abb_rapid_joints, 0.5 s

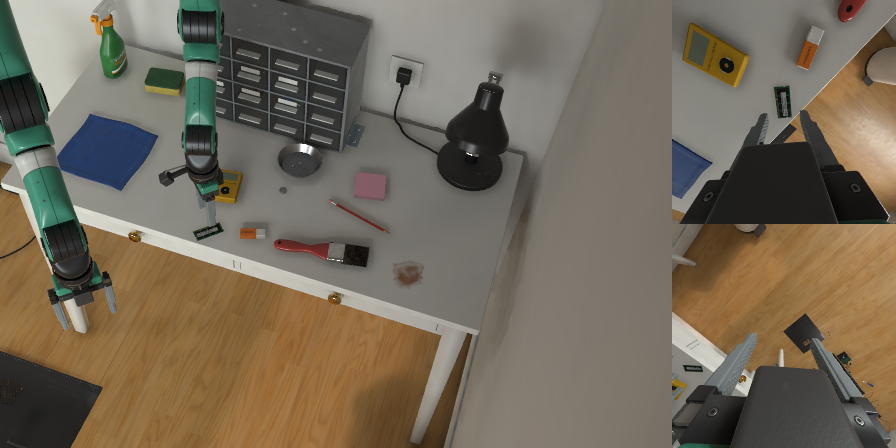R joints 0 45 10 0 -55 0, 411 -201 197, 0 0 -100, 0 -100 0, 80. L joints -25 -1 54 0 -53 116, 178 118 78, 0 0 -100, 100 2 0, 46. Torso joints 637. Base. Camera 1319 -216 1619, -52 31 -80, 43 90 7
T_ROB_R: MoveAbsJ [0.3,45.0,10.0,0.0,-55.0,-0.2], vmax, fine, tool0;
T_ROB_R: g_MoveTo 80.0;
T_ROB_L: MoveAbsJ [-24.8,-1.0,53.7,-0.1,-52.6,116.2], vmax, fine, tool0;
T_ROB_L: g_MoveTo 46.0;
Set_torso [637.4];
Set_base [0.0,0.0,0.0];

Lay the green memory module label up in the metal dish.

T_ROB_R: MoveAbsJ [0.3,43.2,13.8,0.0,-57.0,-0.3], vmax, fine, tool0;
T_ROB_L: MoveAbsJ [-24.7,-1.0,53.8,0.0,-52.6,116.1], vmax, fine, tool0;
Set_torso [592.2];
Set_base [-0.2,0.1,0.0];
